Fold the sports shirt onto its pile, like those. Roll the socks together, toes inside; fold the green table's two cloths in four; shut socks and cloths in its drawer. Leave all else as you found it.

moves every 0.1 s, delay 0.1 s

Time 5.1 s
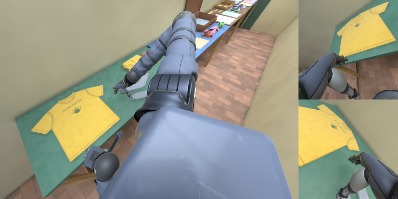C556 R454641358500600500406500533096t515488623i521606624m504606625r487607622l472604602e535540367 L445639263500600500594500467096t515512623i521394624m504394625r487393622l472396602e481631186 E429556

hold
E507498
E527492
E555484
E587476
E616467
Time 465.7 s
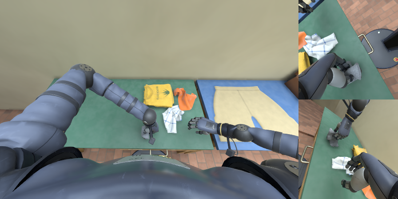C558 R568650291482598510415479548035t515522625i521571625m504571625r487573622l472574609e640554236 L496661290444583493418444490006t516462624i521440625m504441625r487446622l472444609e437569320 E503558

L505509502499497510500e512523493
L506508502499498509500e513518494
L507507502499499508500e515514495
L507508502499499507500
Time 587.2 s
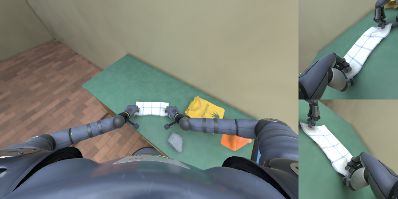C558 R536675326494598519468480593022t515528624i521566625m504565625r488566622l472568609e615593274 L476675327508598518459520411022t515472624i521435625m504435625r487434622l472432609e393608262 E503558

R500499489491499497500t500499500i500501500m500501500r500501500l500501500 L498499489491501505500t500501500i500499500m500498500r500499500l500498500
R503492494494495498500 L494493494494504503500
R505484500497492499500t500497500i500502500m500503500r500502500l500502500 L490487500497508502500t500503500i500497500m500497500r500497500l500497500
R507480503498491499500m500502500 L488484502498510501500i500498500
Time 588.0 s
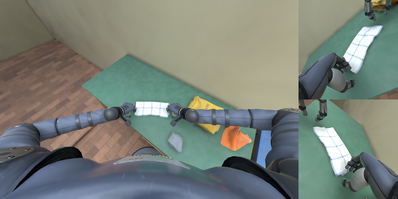C558 R540664324497600506450494586030t515525624i521569625m504569625r488570622l473572609e620580278 L469666325503600505442506419029t515475624i521431625m504431625r487430622l472429609e384595270 E503558

R510484510499486500500t500496500i500503500m500504500r500504500l500504500 L484490522499516500500t500504500i500496500m500496500r500497500l500496500
R510486511499486500500l500502500 L484491527499517500500
R509486512500486500500t500496500i500504500m500504500r500504500l500503500 L484491528500517500500t500504501i500496500m500496500r500496500l500496500e498464529
R508487511500487500500 L485492525500516500500e501465528
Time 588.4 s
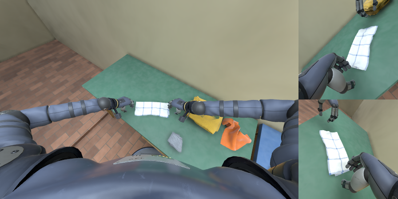C558 R543658328496600504433495574037t515521624i521572625m504573625r488574622l472575609e623568281 L462662334503600503424505435037t515479624i521427625m504427625r487427622l472425609e380583278 E503558

R507488509500488500500 L486492522500514500500e503472523
R507489508500489500500t500497500i500503500m500502500r500502500l500503500 L487493521500513500500t500502500i500498500m500498500r500498500l500498500e504483515
R507489508499489500500i500502500 L487493522500513500500e504497507
R507488509499489500500 L488492521500513500500e504506502
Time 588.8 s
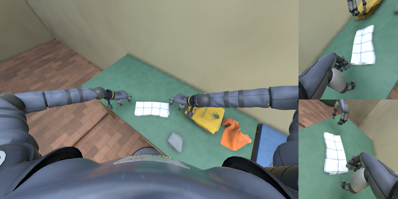C558 R546653332496600504421494561043t515518624i521576625m504576625r487576622l472578609e622556287 L456659344504600503412505452043t515482625i521424625m504424625r487424622l472422609e381571287 E503558

R505492507500493500500 L492495513500510499500e503506501
R502497503500497500500
R501500499
hold
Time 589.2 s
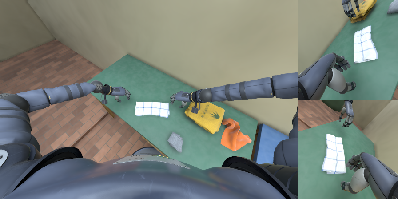C558 R548650334495600503416494554045t514517624i521577625m504577625r487577622l472579609e618545292 L453658348505600502408505462044t514483625i521424625m504423625r487423622l472421609e382573288 E503558

hold
hold
R509494489500505500500 L517501498500503500500
R519488477501510500500 L535502496500506501500t501501500i500499500r500499500
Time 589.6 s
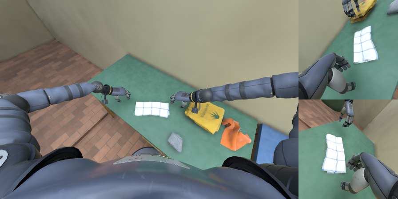C558 R549650334495600503416494554045t514517624i521577625m504577625r487577622l472579609e618545292 L454658348505600502408505462044t514483625i521424625m504423625r487423622l472421609e382573288 E503558

R525486471501512501500 L544501494500507501500
R526486471501512501500e532509446 L544501493500507501500
R524486472500512501500e527512443 L543502493500507500500
R522486473500512501500e522510442 L541502495500507500500t500501500m500499500l501499500
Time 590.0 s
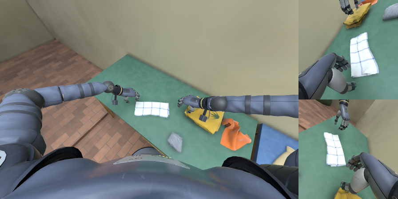C558 R558644322495600505427493568045t514517624i521577625m504577625r487577622l472579609e630548273 L472659346504600502404504472045t515483625i521423625m504423625r487422622l472421609e389576296 E503558

R522487473500511500500e517508441 L540503495500507500500
R523487473501511500500e512505441 L541502494500507501500l500499500
R525487472501512501500e508500442 L542502494500507501500
R525487473500512501500 L542502495500507500500
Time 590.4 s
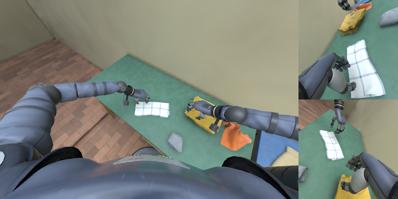C558 R569638310495600507440492580045t514517624i521577625m504577625r487577622l472579609e639552247 L490659343503600501402503482046t515484625i521423625m504422625r487422622l473420609e401578303 E503558

R522492473500512501500 L537505495500506500500e530506514
R519497473501511500500 L532507496500505500500e529505512
R518500472501511500500e495492458 L530509497500504500500
R519501472501512501500e492491458 L531509497500504501500
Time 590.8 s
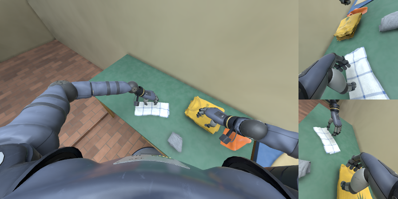C558 R578635299496599509455490589045t514517624i521577625m504577625r487577622l472579609e639550224 L505662342503600500400503491046t515484625i521423625m504422625r487422622l472420609e414581310 E503558

R520501472501512501500 L531509497500505501500
R520501472501511500500 L531509496500505501500
R520500472501511500500 L530509496501505500500
R519500472501512500500 L530508497501505500500
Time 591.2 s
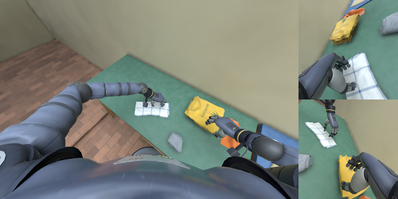C558 R587635287497599512471488595045t514517624i521577625m504577625r487577622l472579609e634547205 L518666340501600500400501498046t515484625i521423625m504422625r487422622l472420609e426585312 E503558

R519500472501512501500 L530508497500504500500
R518500474501511501500 L529509497500504500500
R515501480501508500500 L518512498
R510500487500505500500 L506513500
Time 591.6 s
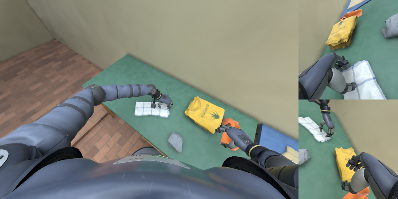C558 R595635276498599514488486598045t514517624i521577625m504577625r487577622l472579609e624544187 L531670339501600500400501505046t515484625i521423625m504422625r487422622l472420609e440589312 E503558

R507500490500504500500 L499515501
R506500492500503500500 L499514501e506505497
R504500495500502500500 L499510500
L500504500
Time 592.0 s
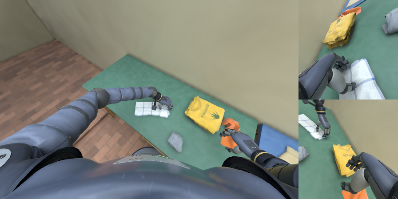C558 R599635272499599514493486599045t514517624i521577625m504577625r487577622l472579609e619543180 L531676339501600500400501505046t515484625i521423625m504422625r487422622l472420609e444593310 E503558

L501503500
L500503500
hold
hold
hold
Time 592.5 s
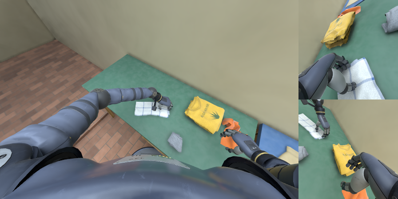C558 R599635271499599514493486599045t514517624i521577625m504577625r487577622l472579609e619543180 L531677339502600500400502504047t515484624i521423625m504422625r487422622l472420609e445593310 E503558

Lt500499500r500502500l500502500
Lt500494500i500503500m500502500r500506500l500506500
Lt501488498i500506499m500503499
Lt501484497i500508499m500504499
Lt501486497i500508499m500505499r500503500l500503500
Lt500491498i500506499r500503500l500504500
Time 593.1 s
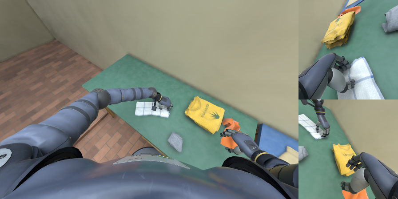C558 R599635272499599514493486599045t514517624i521577625m504577625r487577622l472579609e619543180 L531677339501600500400501504033t516474623i521428625m504425625r487428622l472426609e444593310 E503558

Lt500495499i500505499m500504500r500504500l500504500
Lt500496500i500505500m500504500r500504500l500504500
hold
Lt500496500i500504500m500504500r500503500l500503500
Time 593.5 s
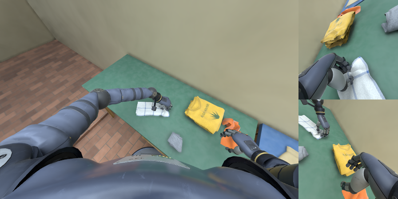C558 R599635272499599514493486599045t514517624i521577625m504577625r487577622l472579609e619543180 L531677339502600500400502504018t516466621i521434624m504430624r487432622l472430609e444593310 E503558

L500500500500500499500t500496499i500504499m500504500r500504500l501504500
Lt500495499i500504499m500504500r500504500l501504500
Li500504499m500503500r500504500l500504500
Lm500502500
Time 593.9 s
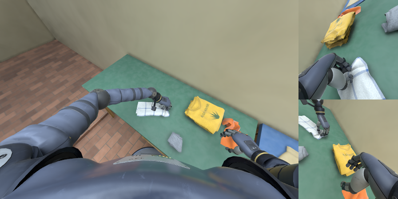C558 R599635271499599514493486599045t514517624i521577625m504577625r487577622l472579609e618543180 L531677339502600500400502504010t516462621i521438624m504435624r487436622l473434609e444594309 E503558

Lt500497500i500503500m500502500r500503500l500503500
Lm500502500
Li500503500m500502500
Lt500496499i500504499m500503500r500502500l500502500
Lr500502500l500502500
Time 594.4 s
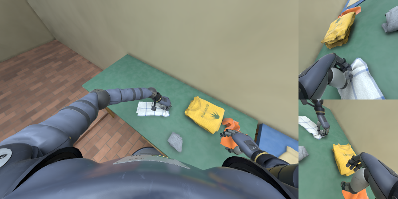C558 R599635271499599514493486599045t514517624i521577625m504577625r487577622l472579609e619543180 L531677339502600500400502504005t516459622i521441624m504439624r487440622l473438609e444594309 E503558

Lt500495499i500504499m500503500r500502500l500502500
L499501500500500499500r500502500l500502500
Li499504499
L500501500t501495498i499505499m500502499r500502500l500502500
hold
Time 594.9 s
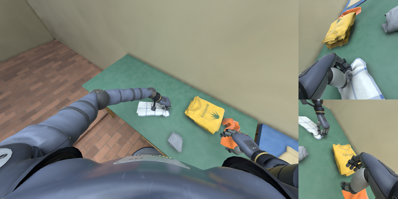C558 R599635272499599514493486599045t514517624i521577625m504577625r487577622l472579609e619543180 L531677339503600500400503504001t516457621i521442624m504441624r487443622l472441609e444594309 E503558

hold
Ll500501500
hold
Lr500501500
L499500500
L498495500i500505499
L496489500500500499500
L495485500500500498500m500501500
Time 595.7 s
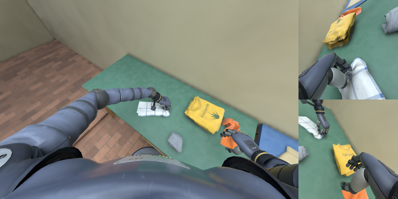C558 R598635271499599514493486599045t514517624i521577625m504577625r487577622l472579609e618543180 L530675339503600500400503504000t516457621i521443624m504442624r487445622l472443609e443594309 E503558

L495484500500500498500t501495499
L495485500500500498500m500501500
L495486500i500505498m500502500r500501500l500501500
L497491501t501494498
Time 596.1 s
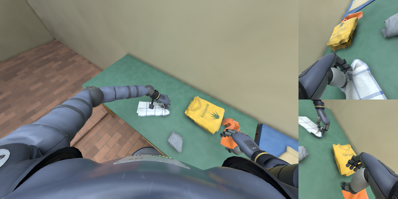C558 R599635271499599514493486599045t514517624i521577625m504577625r487577622l472579609e619543180 L528669339506600500400506504000t516457622i521443625m504443624r487445622l472443609e437591311 E503558

Li500506498l500502500
Lr500501500
L501500499
Lt500494498
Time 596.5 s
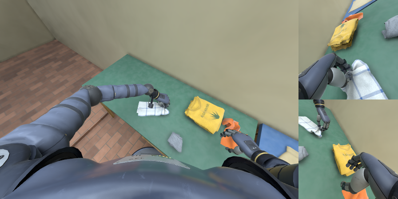C558 R599635271499599514493486599045t514517624i521577625m504577625r487577622l472579609e618543180 L528668339506600500400506504000t516457622i521443625m504443624r487446622l472445609e436590311 E503558

Lm500502500
hold
L499499500500500499500i499507498
L495496500t500493498r500501500
L491493501500500499500
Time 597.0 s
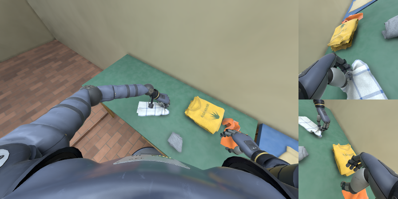C558 R598635271499599514493486599045t514517624i521577625m504577625r487577622l472579609e618543180 L528667339507600500400507504000t516457622i521443625m504444625r487447622l472445609e435590311 E503558

L490491502500500498500m501502499l500501500
L490491501t501492497i500508497r500501500
L490492500499500498500m500503499
L489492501m500503499
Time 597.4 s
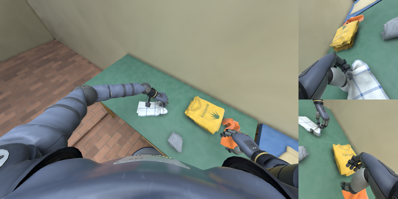C558 R599635271499599514493486599045t514517624i521577625m504577625r487577622l472579609e619543180 L524664340509600500400509504000t516457622i521443625m504444625r487448622l472446609e430589311 E503558

L488494501500500498500e487496499
L487495501500501498500l500501500
L485496501500500498500
L486496500500500498500
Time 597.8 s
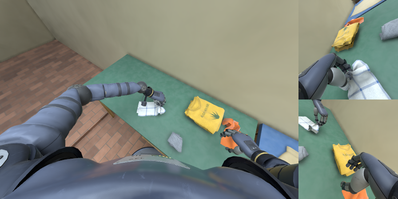C558 R598635271499599514493486599045t514517624i521577625m504577625r487577622l472579609e618543180 L519661340512599500401512505000t516457622i522443625m504445625r487448622l472446609e425587310 E503558

L485497501500500498500
L486497501499500497500
L486500501499500497500
L486503501500500497500
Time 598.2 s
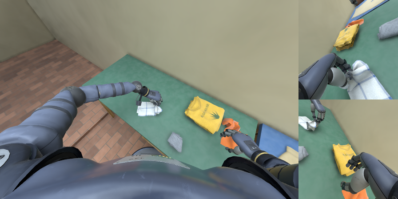C558 R599635271499599514493486599045t514517624i521577625m504577625r487577622l472579609e619543180 L514660340515599499401515504000t516457622i522443625m504445625r487448622l472447609e418588308 E503558

L486504501500500497500
L485504501500500497500
L486504501500500497500
L486505501500500497500
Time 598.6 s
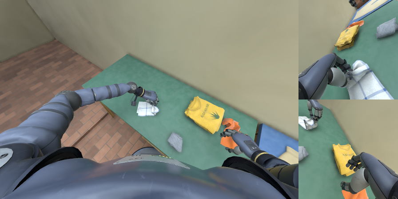C558 R599635271499599514493486599045t514517624i521577625m504577625r487577622l472579609e619543180 L508661341520598499402520504000t516456622i522443625m504445625r487448622l472447609e414591304 E503558

L488507500500500497500
L489509501499500497500
L490510501499500497500e497506494
L491509501500500497500
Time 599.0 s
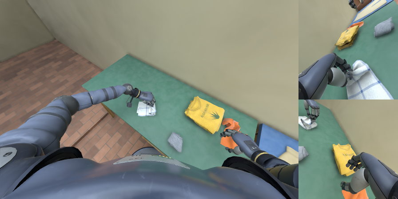C558 R599635271499599514493486599045t514517624i521577625m504577625r487577622l472579609e619543180 L503664341524597499403524504000t516456622i522443625m504445625r487448622l472447609e411594300 E503558

L491509500500500497500
L491510500500500497500
L491511501500500497500
L492512501500500497500
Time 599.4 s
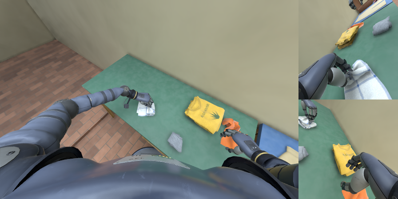C558 R599635271499599514493486599045t514517624i521577625m504577625r487577622l472579609e619543180 L499668341529596499404529504000t516456622i522443625m504445625r487448622l472447609e410597297 E503558

L493513500500500496500
L494512500500500496500
L496507500
hold
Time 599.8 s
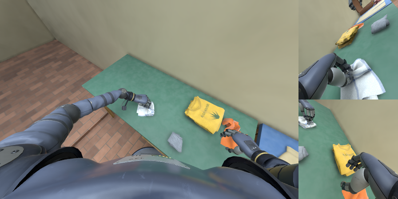C558 R599635271499599514493486599045t514517624i521577625m504577625r487577622l472579609e619543180 L496673341534594498406534504000t516456622i522443625m504445625r487448622l472447609e411601293 E503558

hold
hold
L499500501500500501500
L499499501500500503500t500498499i499505498m500500499r500497500l500497500
L499498500500500503500t499506501i499500499m500497500r500493500l500493500
